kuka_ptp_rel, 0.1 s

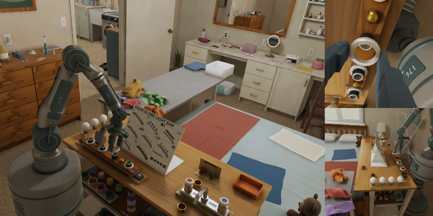R joints 23 19 135 8 36 -120, 344 -112 926, -12 14 -98, -99 -2 12, 54. Torso joints 187. Base. Camera -485 -1060 1863, 72 52 -46, 62 -78 7

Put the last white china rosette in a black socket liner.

PTP_REL {A1 0.03, A2 0.94, A3 0.11, A4 0.19, A5 -1.03, A6 -0.26}
GRIP(45.8)
